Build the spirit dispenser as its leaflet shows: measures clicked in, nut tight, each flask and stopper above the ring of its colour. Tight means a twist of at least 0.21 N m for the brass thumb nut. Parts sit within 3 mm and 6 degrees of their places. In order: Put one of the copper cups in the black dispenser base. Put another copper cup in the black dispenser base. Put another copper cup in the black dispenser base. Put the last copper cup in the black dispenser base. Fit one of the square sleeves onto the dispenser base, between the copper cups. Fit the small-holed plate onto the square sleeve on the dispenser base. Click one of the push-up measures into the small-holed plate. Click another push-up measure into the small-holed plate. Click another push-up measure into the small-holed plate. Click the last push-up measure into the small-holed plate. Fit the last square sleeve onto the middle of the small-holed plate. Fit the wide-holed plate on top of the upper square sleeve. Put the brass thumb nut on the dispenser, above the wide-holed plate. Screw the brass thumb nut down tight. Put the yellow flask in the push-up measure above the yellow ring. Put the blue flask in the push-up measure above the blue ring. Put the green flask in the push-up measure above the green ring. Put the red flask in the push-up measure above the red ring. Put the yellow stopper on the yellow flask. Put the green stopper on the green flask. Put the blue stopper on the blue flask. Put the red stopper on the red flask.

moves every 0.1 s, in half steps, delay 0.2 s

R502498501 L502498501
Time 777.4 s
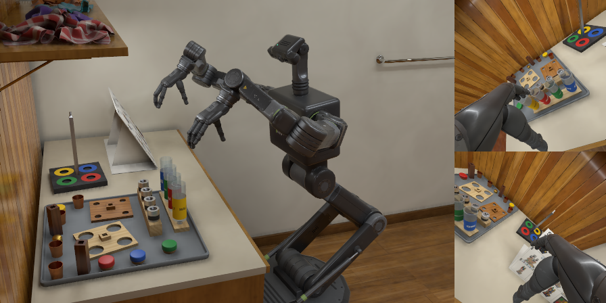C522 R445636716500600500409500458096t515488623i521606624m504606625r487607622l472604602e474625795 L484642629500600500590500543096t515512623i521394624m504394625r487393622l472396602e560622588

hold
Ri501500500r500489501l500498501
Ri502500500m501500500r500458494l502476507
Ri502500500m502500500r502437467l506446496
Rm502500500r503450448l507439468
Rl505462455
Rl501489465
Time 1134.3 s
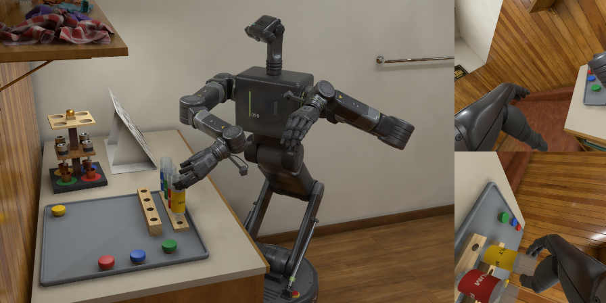C522 R463663598418554518479500402039t515519624i524573625m506573625r490541558l479540553e467630681 L549631592475587457543549575096t515512623i521394624m504394625r487393622l472396602e643635637

R423412500e474450515
R413418506500500500500
R408426512
R404430519500502500500
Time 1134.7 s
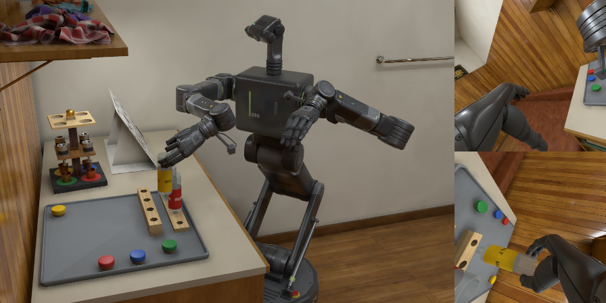C522 R452644596418554518478500402039t515519624i524573625m506573625r490542556l478541551e463620683 L549631592475587457543550575096t515512623i521394624m504394625r487393622l472396602e643635637

R403436525
R400440530
R401448538
R400452542500502500500e453474541
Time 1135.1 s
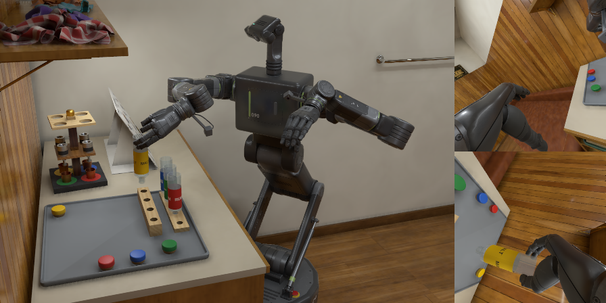C522 R430628600418554519477500403039t515519624i524573625m506573625r489543556l478541551e453613689 L549631592475587457543550575096t515512623i521394624m504394625r487393622l472396602e643635637

R400456547e453476541
R400456551500502500500
R401462558500502500500
R403464562500502500500
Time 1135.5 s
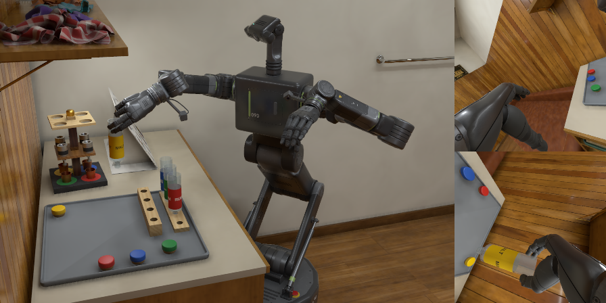C522 R412620606418554520477500403039t515519624i524573625m506573625r489543556l478541551e446609696 L549631592475587457543550575096t515512623i521394624m504394625r487393622l472396602e643635637

R405468567500504500500
R406470570
R409472574
R410474575500502500500e462496559
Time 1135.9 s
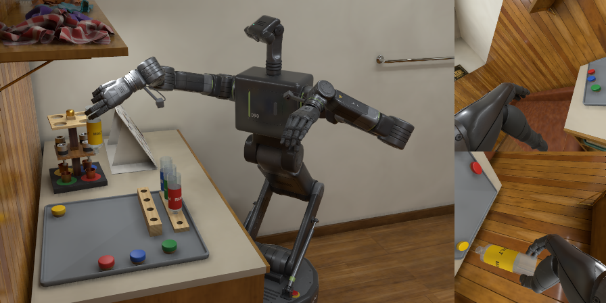C522 R393614618419554521475501403039t515519624i524573625m506573625r489543556l478541551e436608706 L549631592475587457543550575096t515512623i521394624m504394625r487393622l472396602e643635637

R412478580500504500500e464494558
R415478582e467496557
R420482586500504500500e468502560
R424482587e471502562
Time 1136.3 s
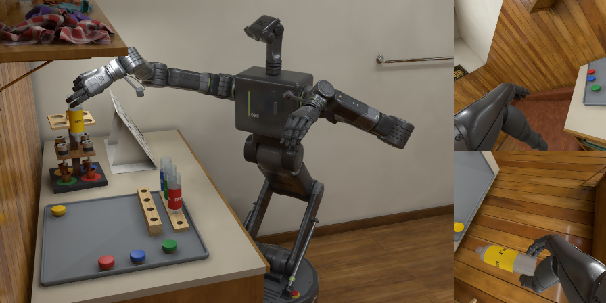C522 R375609632419554523473501404039t515519624i524573625m506573625r489543556l478541551e428607717 L549630592475587457543550575096t515512623i521394624m504394625r487393622l472396602e643635637

R426484592500504500500
R427484595t502522495l500501500
R432486597503504499500
R438486599
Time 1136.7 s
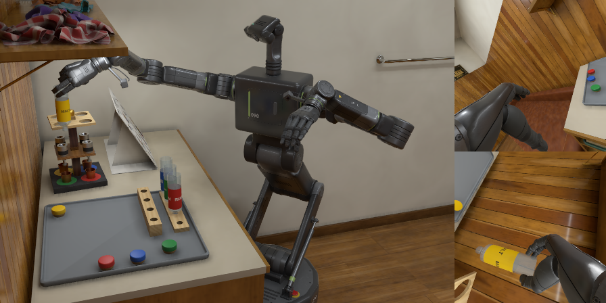C522 R359606650420554525471501404039t515519624i524573625m506573625r489543556l478541551e422608730 L549631592475587457543549575096t515512623i521394624m504394625r487393622l472396602e643635637

R444488601500504500500
R447490603500504500500
R455492605500504500500e489508571
R462496605500504500500e491508572
